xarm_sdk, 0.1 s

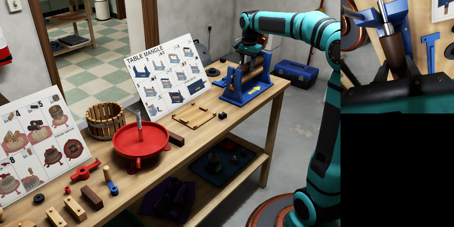R 585 -270 140, 0 0 -100, 100 0 0, 44. Base. Camera -119 894 765, 61 -57 -55, -70 -71 -4
arm.set_servo_cartesian([585.2, -269.7, 140.4, 180.0, 0.1, 90.2])
arm.set_gripper_position(343)
base.move(0.0, 0.0, 0.0)

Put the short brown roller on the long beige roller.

arm.set_servo_cartesian([584.7, -269.3, 140.0, 180.1, 0.0, 90.2])
arm.set_gripper_position(428)
base.move(-0.1, 0.0, 0.0)
